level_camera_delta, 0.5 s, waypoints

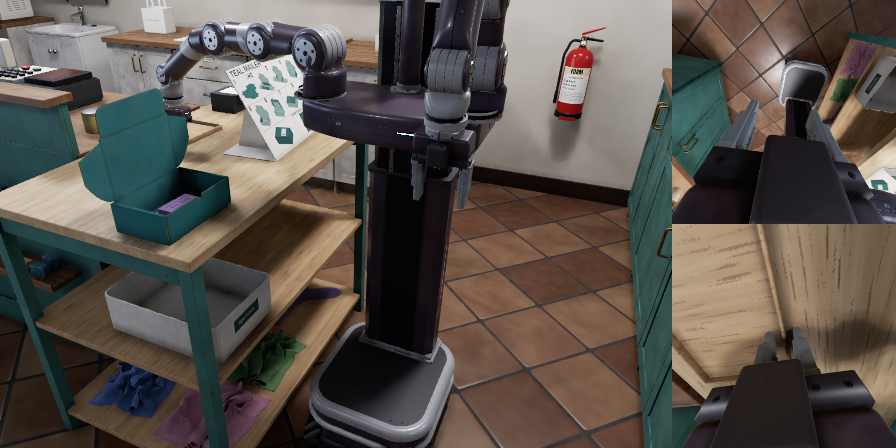R -514 581 1594, -4 100 2, 89 4 -45, 26. L 185 401 829, 5 99 9, -90 0 44, 70. Base. Camera 602, 0 49 87, 100 0 0

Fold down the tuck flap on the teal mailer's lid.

R508470489501497502500 L500500500 B500500500
